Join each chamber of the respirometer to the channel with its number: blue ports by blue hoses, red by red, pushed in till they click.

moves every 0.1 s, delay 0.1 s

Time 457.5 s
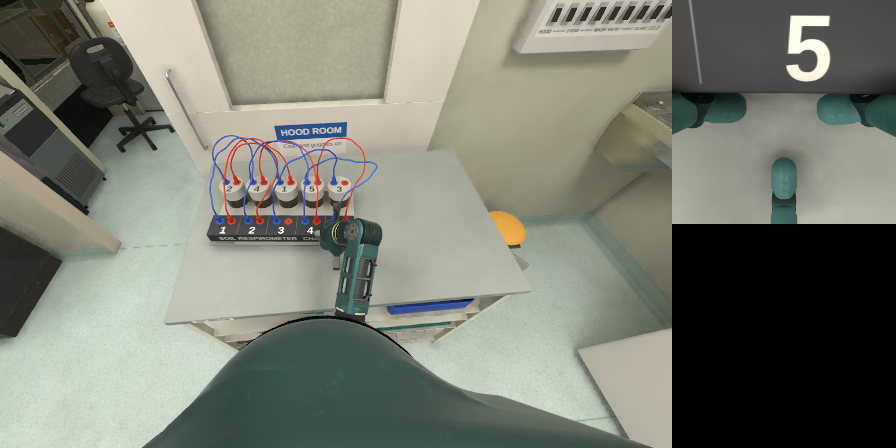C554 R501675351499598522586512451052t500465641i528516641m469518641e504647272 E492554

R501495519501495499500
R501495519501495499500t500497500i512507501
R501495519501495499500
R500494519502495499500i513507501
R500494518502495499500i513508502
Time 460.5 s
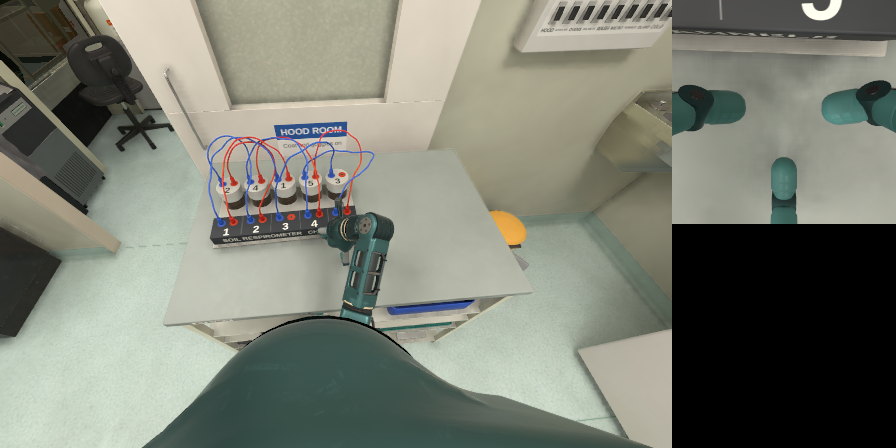C554 R505672353498596528593512466051t500465640i529517638m472516638e506645273 E492554

R505494493508489489500t500500502m501499499
R506494492509488488500t500502501i495497497m505497497
R506494492509488488500t500501501i499500500m501500500
R506494493509488488500t500503498i495497498m504498498
R507494493509488488500t500500499i502501502m498501502
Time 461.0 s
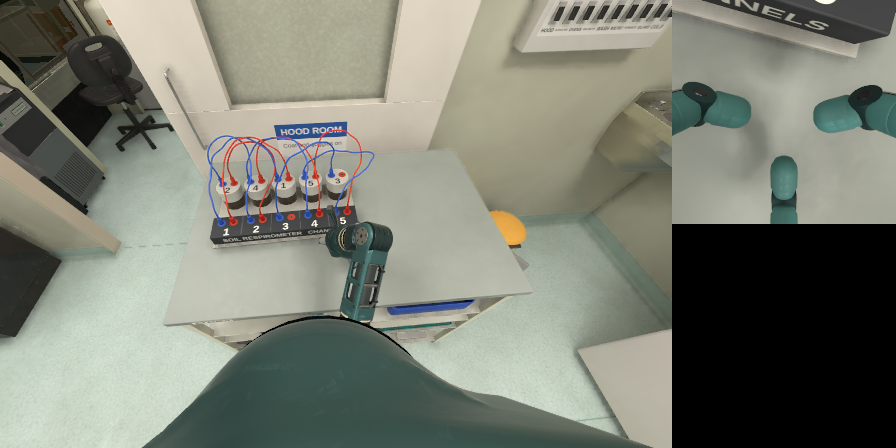C554 R509668349509590543599497486042t500469638i525514635m476514635e505647266 E492554

R507494493508488488500t500500499i502501501m498501501
R507494493508488488500
R507494493508488487500
R507494493508488487500
R507494493508488487500
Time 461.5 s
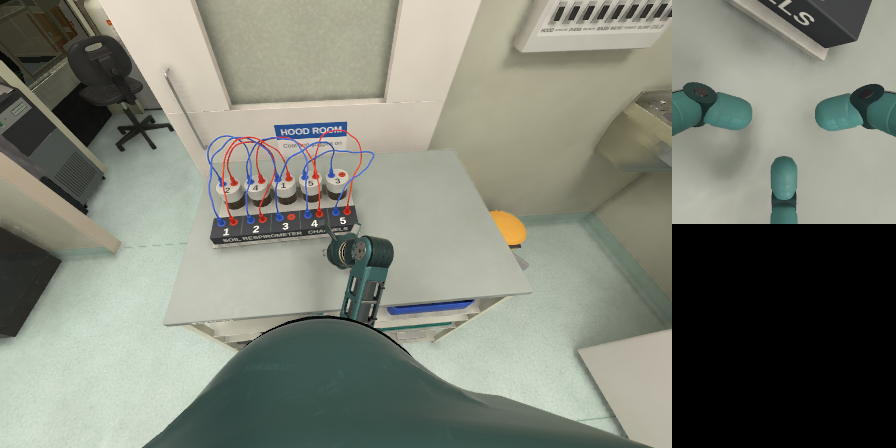C554 R512665346517578560596474507044t500469637i526515636m474515636e503649259 E492554

R507494493507488488500
R507494494507487487500
R508494495507487487500
R508495494506488487500
R508494494506488487500
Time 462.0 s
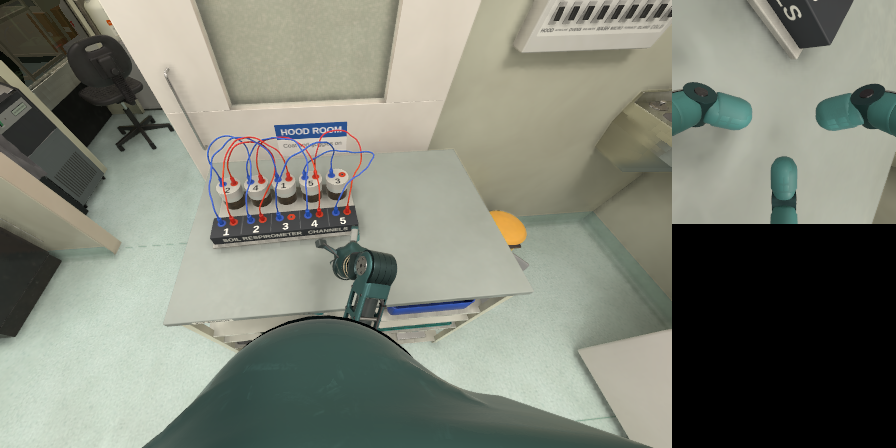C554 R516661343518564574584450523045t500469637i526515636m474515636e501650252 E492554

R508494495506487487500
R509494496505487487500
R509495496505488486500
R509495496505488486500
R509494497505487486500
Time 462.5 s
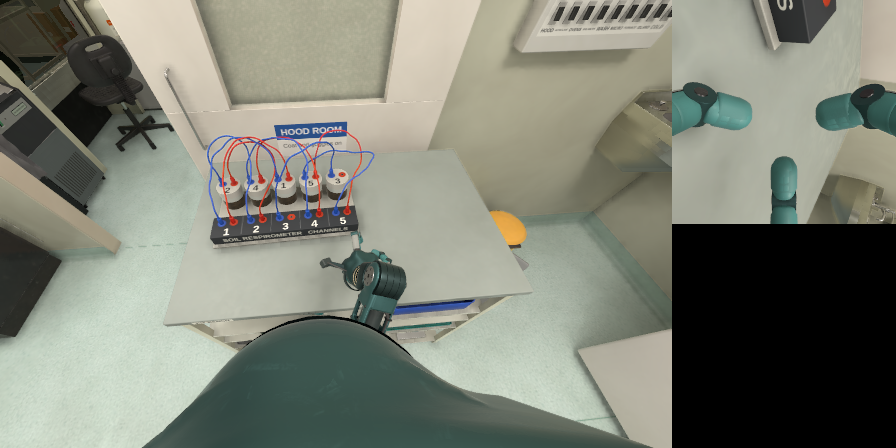C554 R521658341513552584561429534045t500469637i526515636m474515636e500650248 E492554

R510494498504487486500
R510495498504487486500
R510494499503487486500
R510494499503487486500
R510494499503488486500
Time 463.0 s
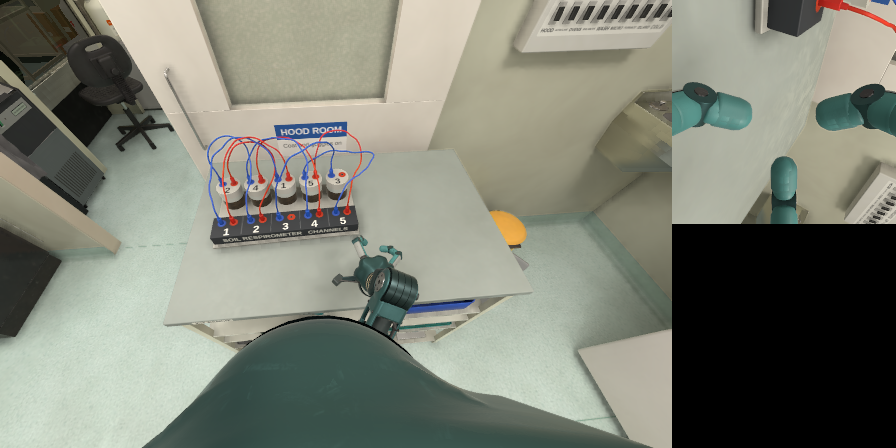C554 R527654339503543590528413540045t500469637i526515636m474515636e500650248 E492554

R511495500502488486500
R511495501502487486500
R511495501502487486500
R511495501501487486500
R511495502500487486500
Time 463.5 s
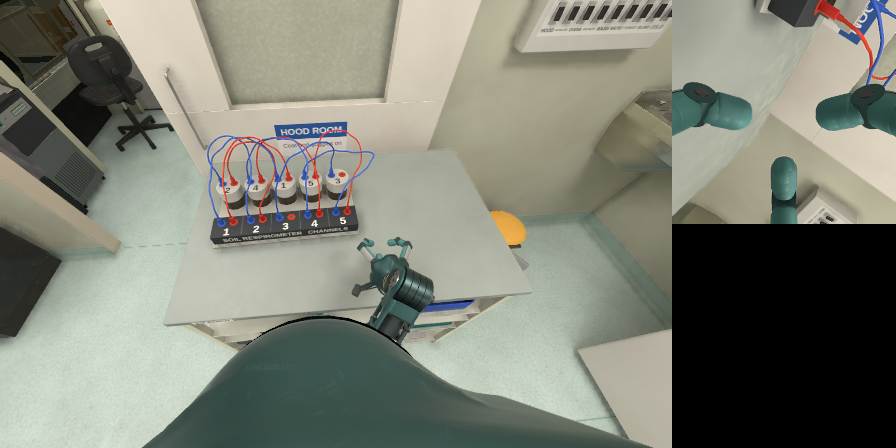C554 R532651339493539592498408539045t500469637i526515636m474515636e503650250 E492554

R511494502500487486500
R511495502500487486500
R512495503499487486500
R512495504499487486500
R512495504499487486500
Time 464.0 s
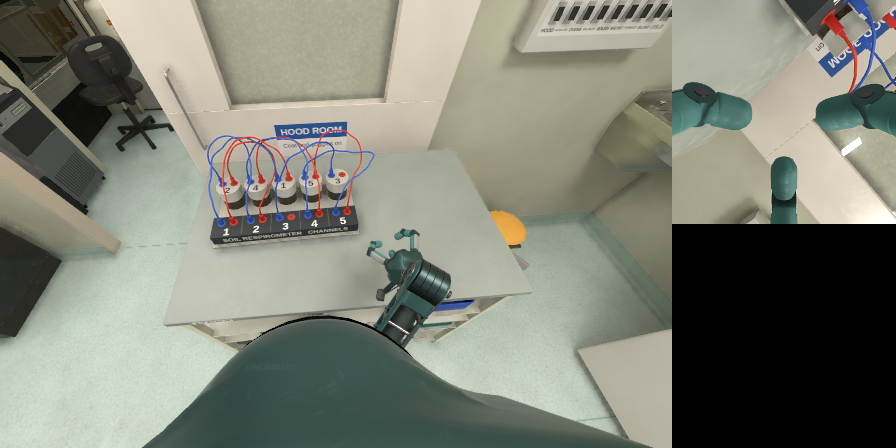C554 R538648341480544587461414534045t500469637i526515636m474515636e510649258 E492554

R512495503498487486500
R512494503497487486500
R512494504497487486500
R511494504497487487500
R511494504496487487500
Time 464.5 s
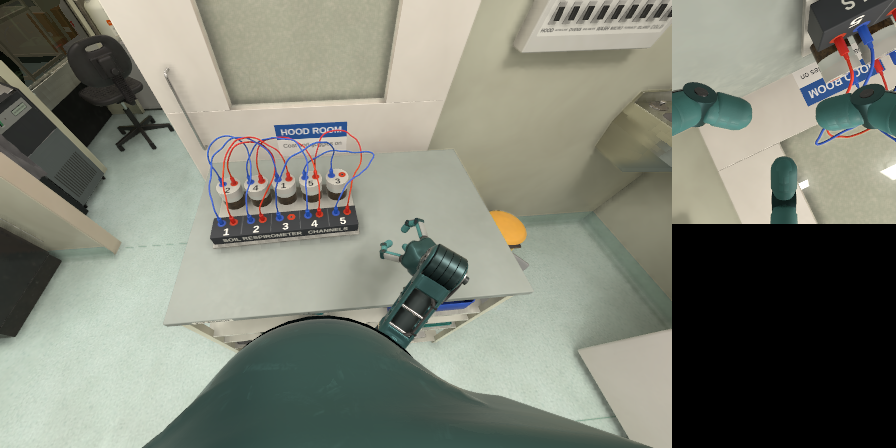C554 R544646342472553580436428525045t500469637i526515636m474515636e516646264 E492554

R512495504496487486500
R512495505496488486500
R511494505495488487500
R511494505495487487500
R512494504495487486500
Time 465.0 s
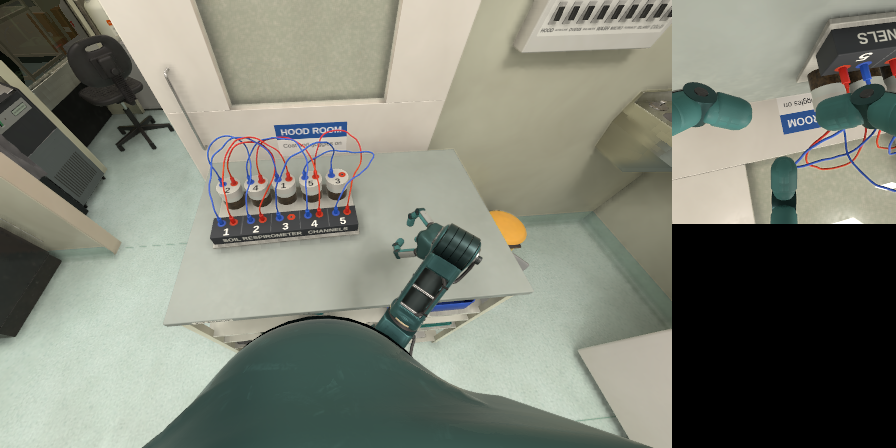C554 R550643344469567568415448512045t500469637i526515636m474515636e522642272 E492554

R512494504495488486500
R511494504495488486500
R511495504495487487500
R510495504495488487500
R508496504496490489500
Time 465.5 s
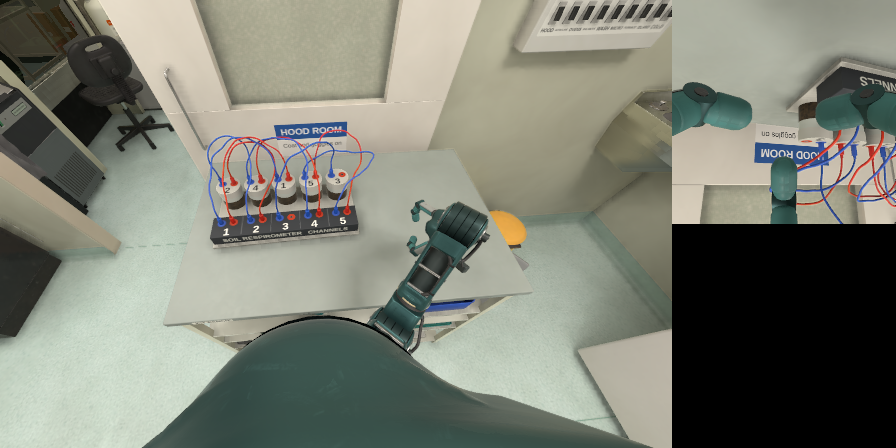C554 R557641346473580553404471494045t500469637i526515636m474515636e527638279 E492554

R506497503497493492500
hold
R501499500
hold
R500500500500500500500
hold
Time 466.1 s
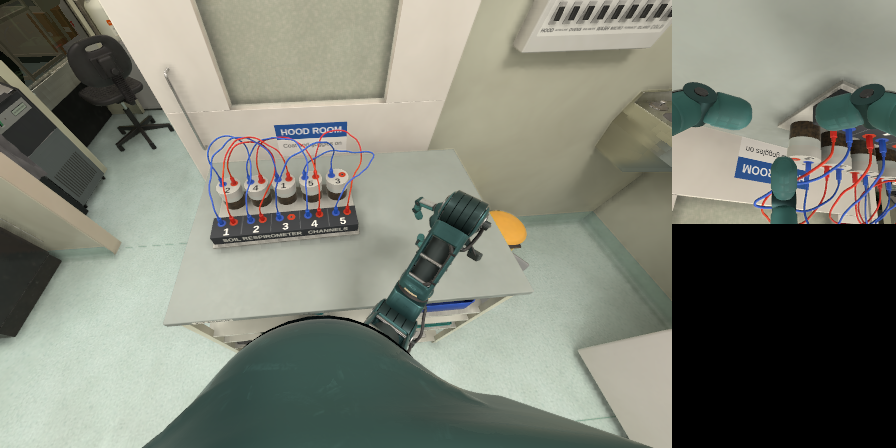C554 R560640347477586547403483484045t500469637i526515636m474515636e528636282 E492554

B500500496
B499500490
B499500482
B499500476
R501499499 B499500469
B498500463
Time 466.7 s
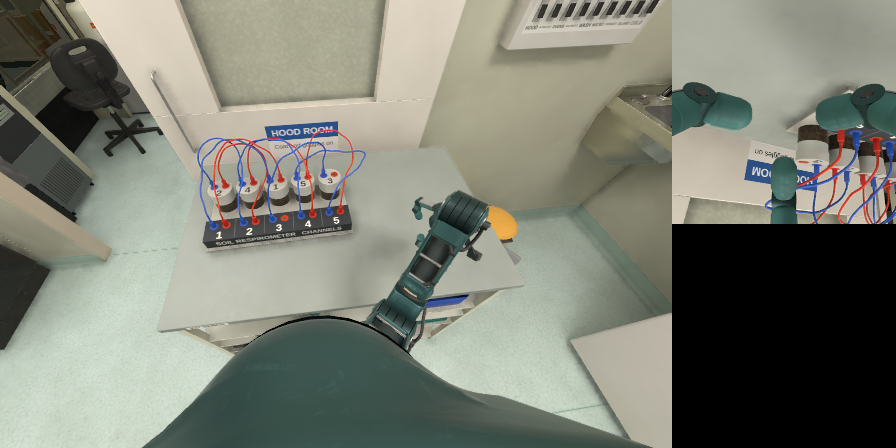C554 R560640347477586546403483484045t500469637i526515636m474515636e528636282 E492554

B498500457
B498500452
R501500499 B498500447
B498500441
B497500436
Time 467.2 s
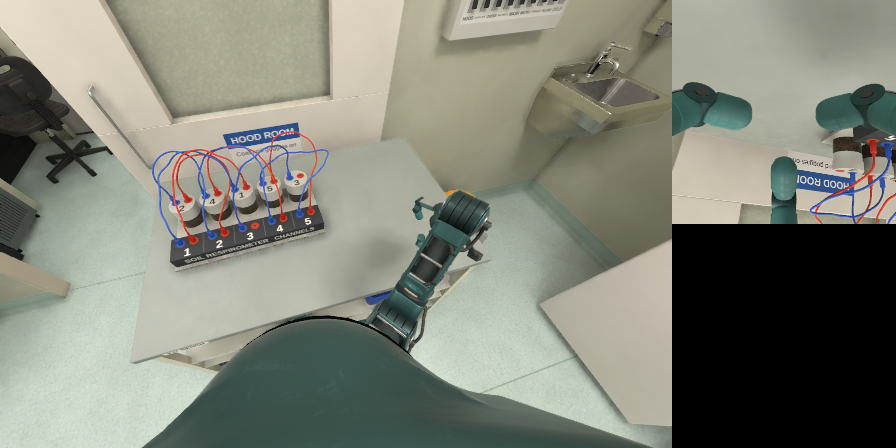C554 R560640347477586547403483484045t500469637i526515636m474515636e528636282 E492554

B497500432
B497500429
B497500425
R500500500 B496500422
B496500419
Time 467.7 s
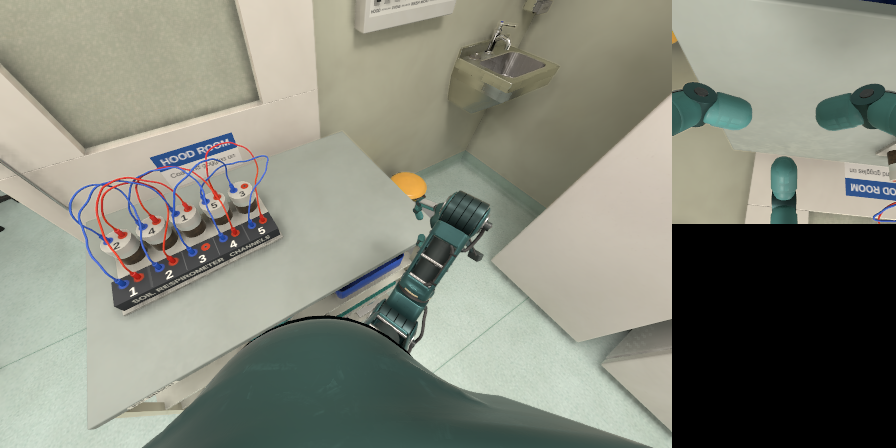C554 R560640346477586546403482484045t500469637i526515636m474515636e530636281 E492554

B497500417
B497500416
B496500415
B496500414
B496500414
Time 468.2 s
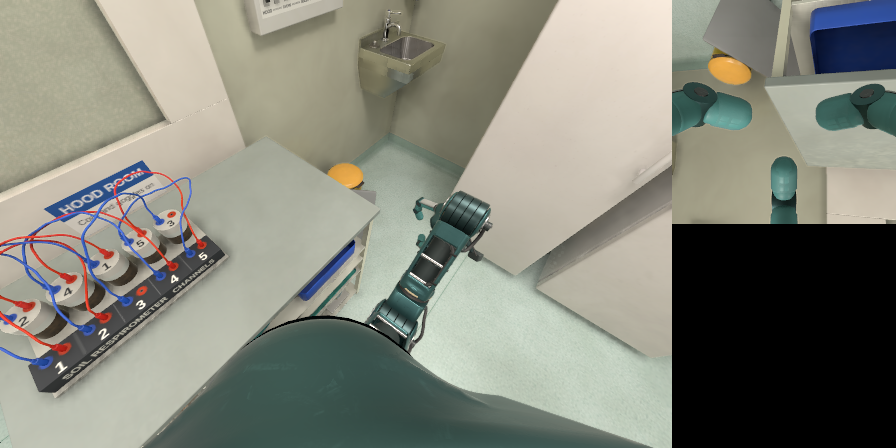C554 R560640346477586546403482484045t500469637i526515636m474515636e530636281 E492554

B496500415
B496500417
B497500420
B497500421
B497500424
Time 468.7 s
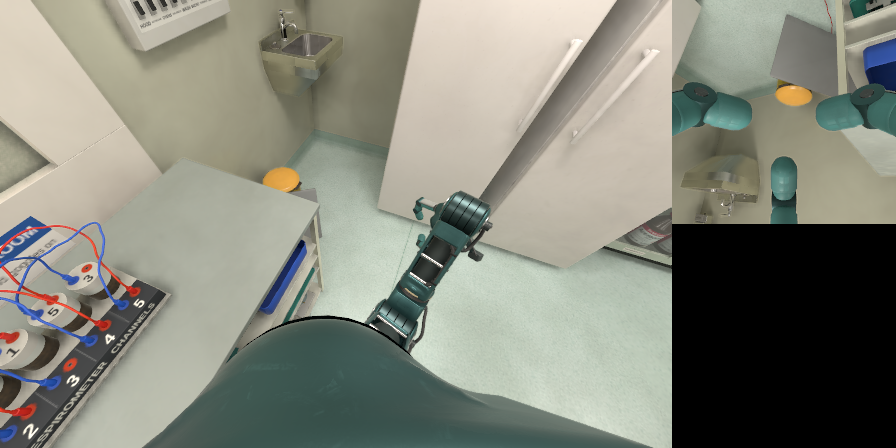C554 R560640347477585547403482484045t500469637i526515636m474515636e530636281 E492554

B497500427
B497500432
B497500436
B497500441
B497500446
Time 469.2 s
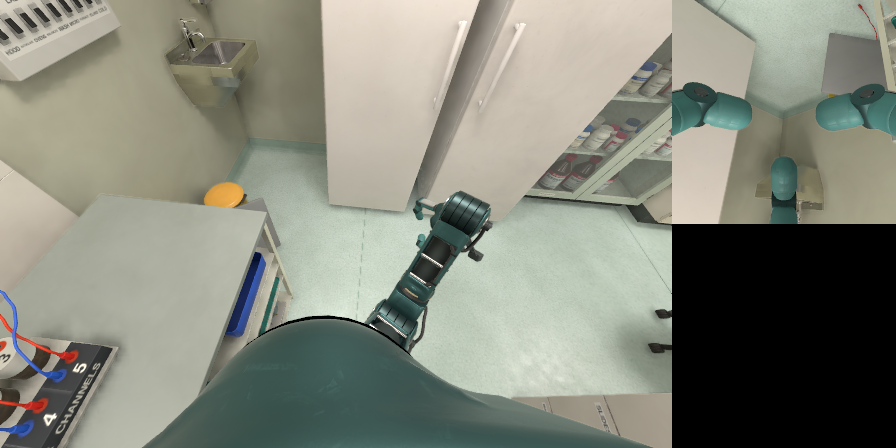C554 R560640347477585547403482484045t500469637i526515636m474515636e528636282 E492554

B497500451
R499500500 B498500457
B499500463
R499500501 B499500469
B499500476
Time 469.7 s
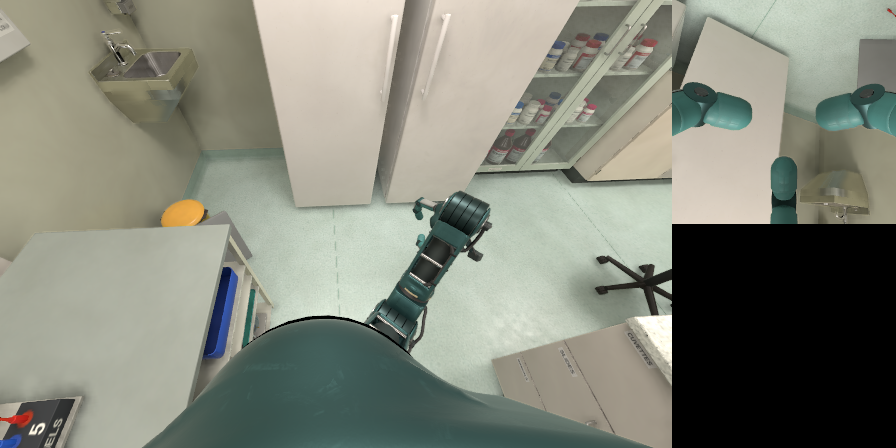C554 R560640347477585547403482484045t500469637i526515636m474515636e528636282 E492554

B499500483
R499500500 B499500490
B500500496
B503500499
B509500500
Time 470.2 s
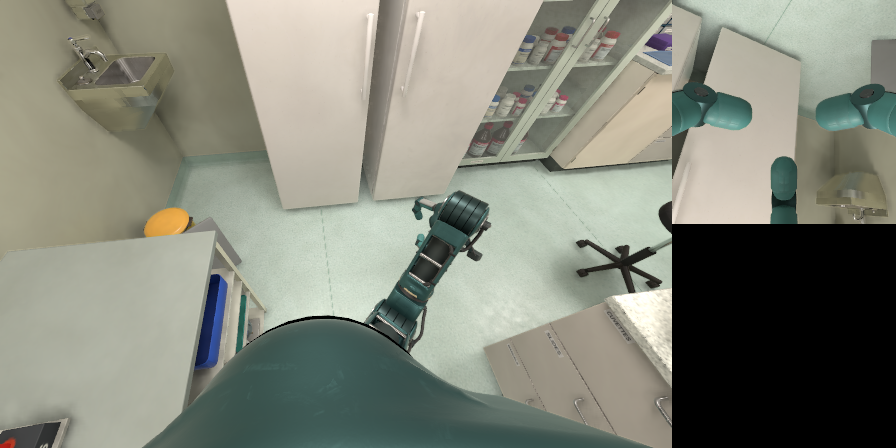C554 R559640347477585547403482484045t500469637i526515636m474515636e528636283 E492554

B515500501
B521500501
B528500501
B534500501
B539500501
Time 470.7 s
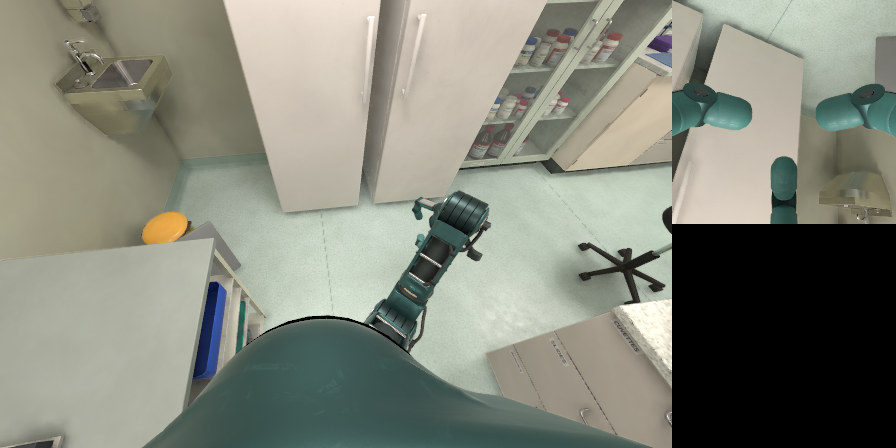C554 R559640347477585547403482484045t500469637i526515636m474515636e528636283 E492554

B544500501
R500500501 B549500501
B554500501
B558500500
B562500500
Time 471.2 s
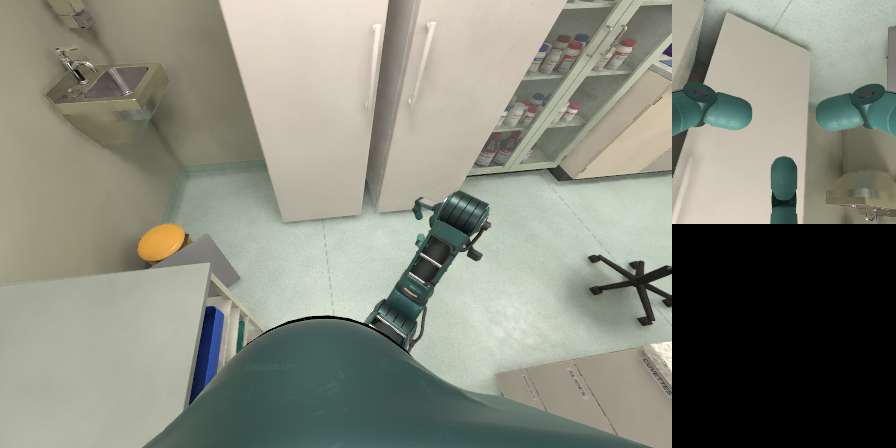C554 R560640347477585547403482484045t500469637i526515636m474515636e528636283 E492554

B565500500
B568500500
B570500500
B571500500
B572500500
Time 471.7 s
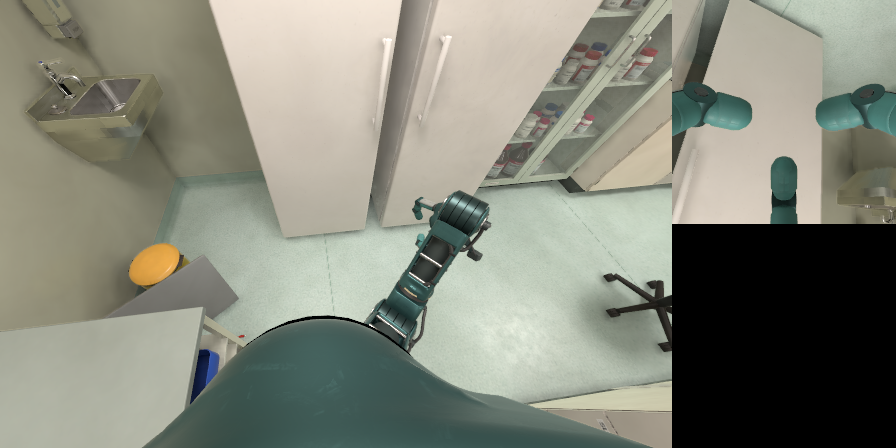C554 R560640347477586547403482484045t500469637i526515636m474515636e528636282 E492554

B573500500
B574500500
B574500500
B572500500
B570500500
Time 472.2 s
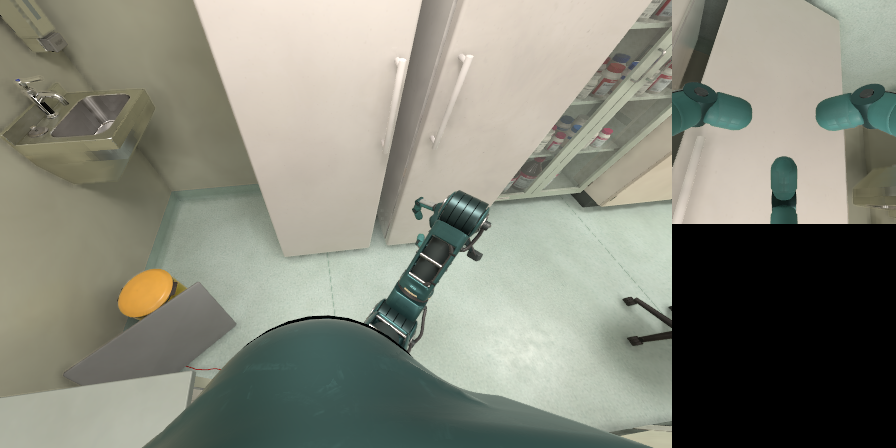C554 R560640347477586546403482484045t500469637i526515636m474515636e528636286 E492554

B568500500
B565501500
B562501501
B559500499
B555500498
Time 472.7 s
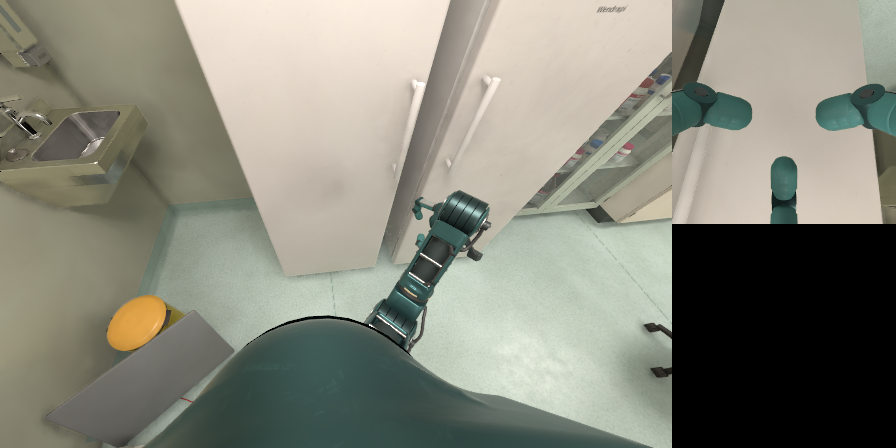C554 R560640347477586546403482484045t500469637i526515636m474515636e528636282 E492554

B550500499
B545500500
B540500500
B535500500
B529500500
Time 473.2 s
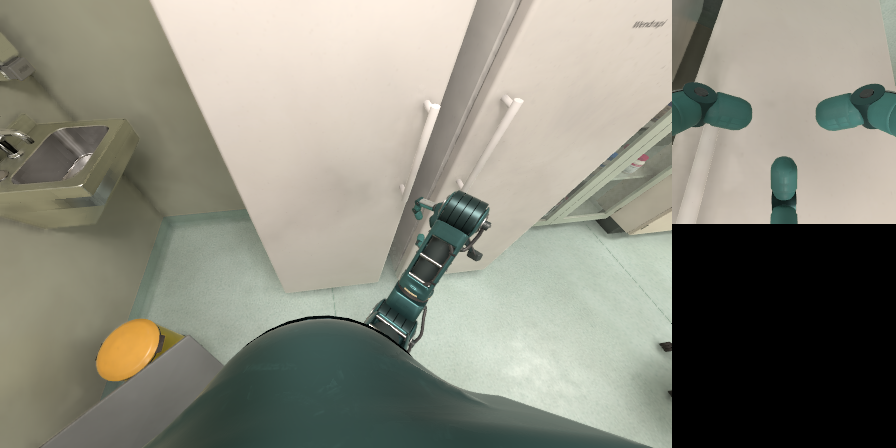C555 R560640347477586546403482484045t500469637i526515636m474515636e528636282 E492554

B523500500
B516500500
B510500500
B504500501
B504500511
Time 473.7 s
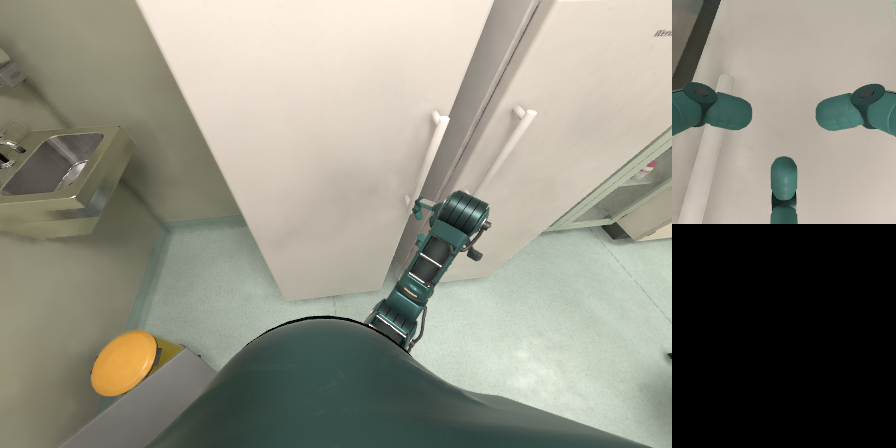C555 R560640347477586546403482484045t500469637i526515636m474515636e528636282 E492554

B508501526
R499500501 B512501537
B512501535
R498501503 B507500520
R500500499
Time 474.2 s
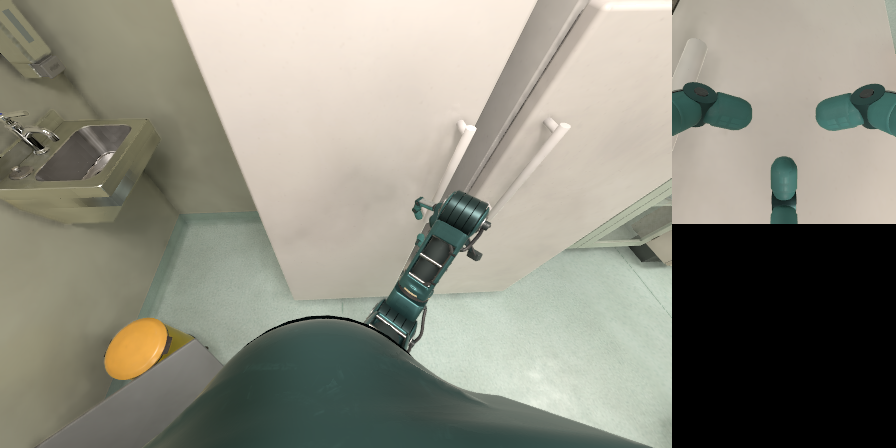C554 R559640347477586546403482484045t500469637i526515636m474515636e528636282 E492554

R502498495 B500500500
B501500502
B502500505
B502500508
B503500510
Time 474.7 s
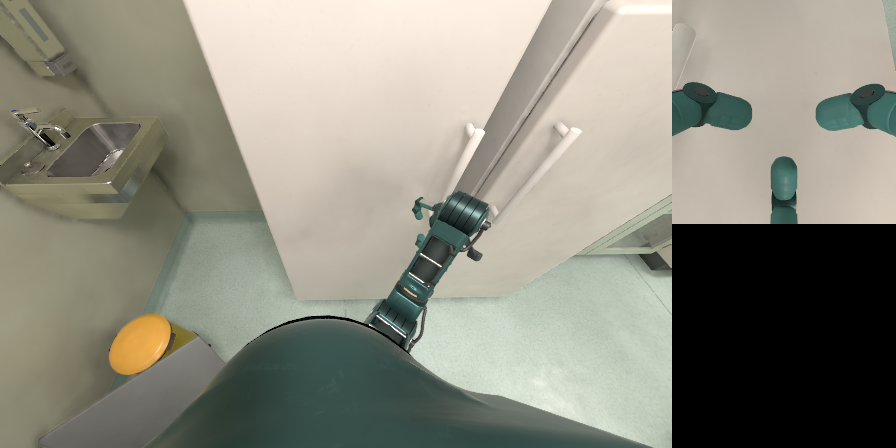C554 R559640347477585547403482484045t500469637i526515636m474515636e528636283 E492554

B503500511
B504500511
B504500512
B505500514
B505500515
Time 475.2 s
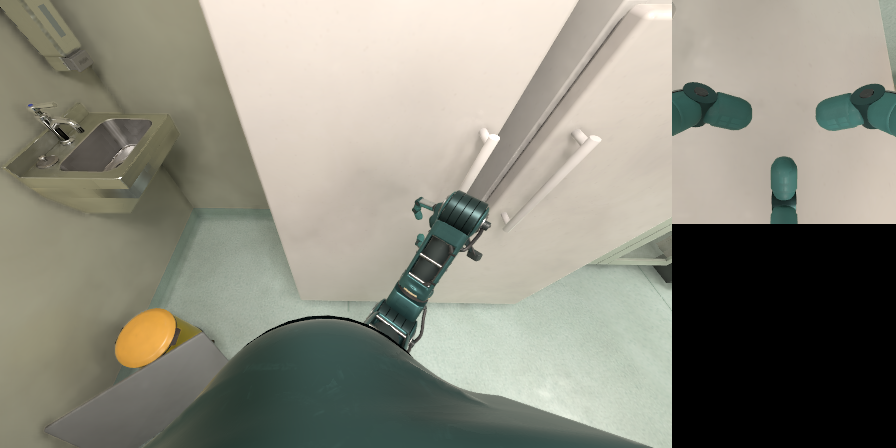C554 R559639347477585547403482484045t500469637i526515636m474515636e528636283 E492554

B505500516
B505500516
B505500517
B506500518
B506500518
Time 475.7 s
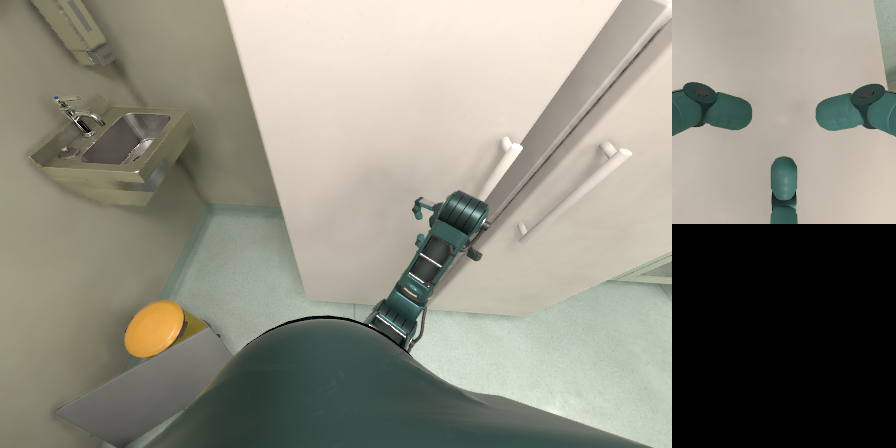C554 R559640347477586547403482484045t500469637i526515636m474515636e528636282 E492554

B506500518
B506500517
B506500517
B505500517
B505500516
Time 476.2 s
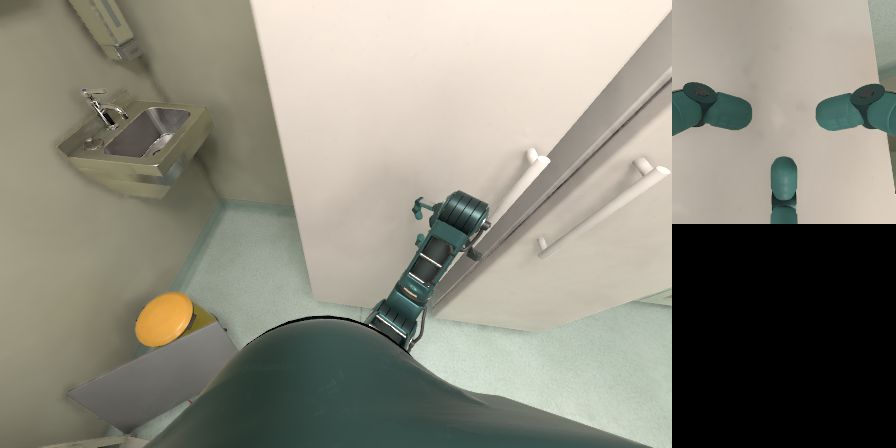C554 R559640347477586546403483484045t500469637i526515636m474515636e528636283 E492554

B505500515
B505500514
B504500514
B504500513
B504500511
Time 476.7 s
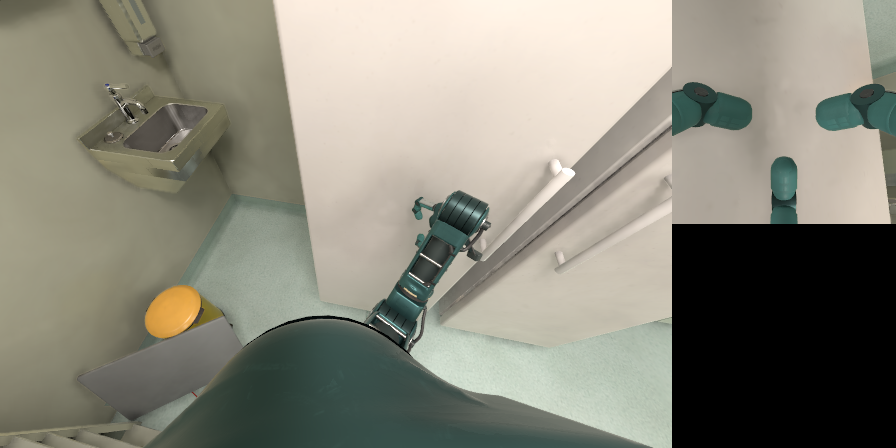C554 R559640347477586546403483484045t500469637i526515636m474515636e528636282 E492554

B503500509
B502500508
B502500506
B502500505
hold
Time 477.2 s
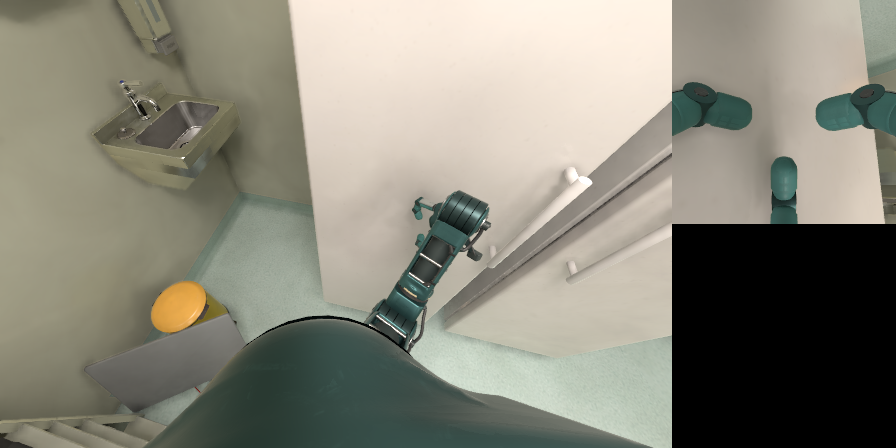C554 R559640347477586547403483484045t500469637i526515636m474515636e528636283 E492554

hold
B500500501
B501500502
B501500504
B502500505
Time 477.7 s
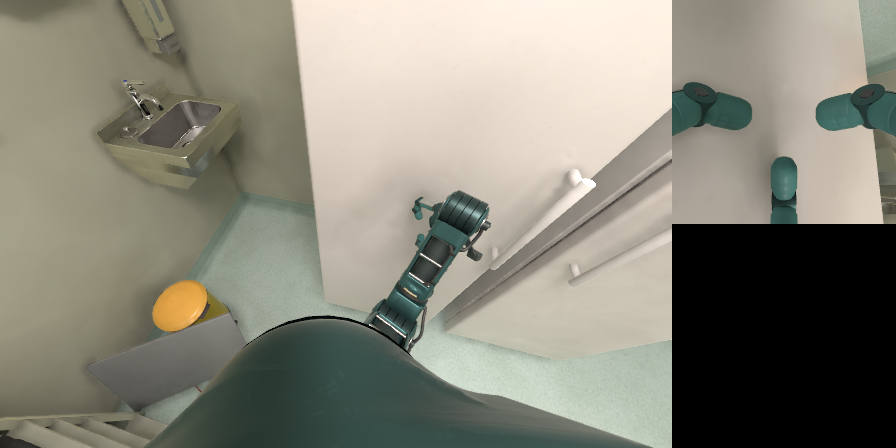C554 R559640347477585547403482484045t500469637i526515636m474515636e528636283 E492554

B502500507
B503500508
B503500508
B503500508
B502500508
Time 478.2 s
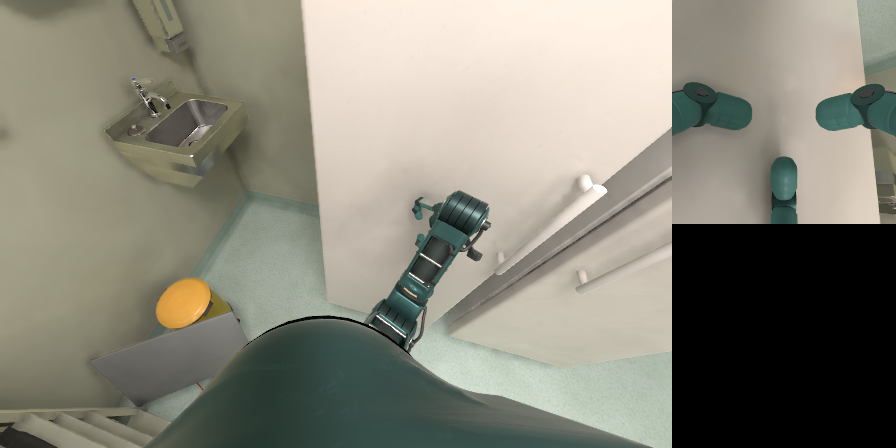C554 R559640347477586547403482484045t500469637i526515636m474515636e528636282 E492554

B502500507
B502500506
B502500505
B501500504
hold
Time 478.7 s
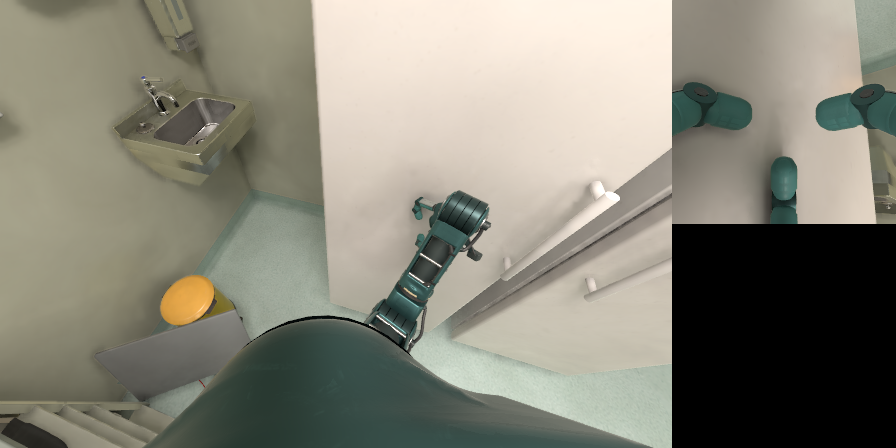C554 R559640347477586546403483484045t500469637i526515636m474515636e528636282 E492554

hold
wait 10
Rm499501501
hold
hold
hold
